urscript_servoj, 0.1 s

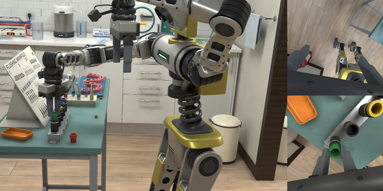R joints 74 26 -71 84 -106 99 103, 499 -116 109, 0 0 -100, -75 -66 0, 26. L joints -13 130 43 106 135 -99 40, 338 272 389, 0 0 -100, 0 -100 0, 110. Torso joints 473. Base. Camera 595 1270 626, -30 -91 -30, -95 30 5
servoj([1.2876, 0.4543, -1.2468, 1.4666, -1.8504, 1.7341, 1.8017]) # right
rq_move(194) # right
servoj([-0.2351, 2.2693, 0.7501, 1.8461, 2.3488, -1.7254, 0.6928]) # left
rq_move(0) # left
set_torso([0.473])
set_base([0.000, 0.000, 0.0000])

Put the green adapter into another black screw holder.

servoj([1.2827, 0.4546, -1.2492, 1.4656, -1.8540, 1.7282, 1.8003]) # right
rq_move(254) # right
set_base([0.000, 0.000, -0.0002])
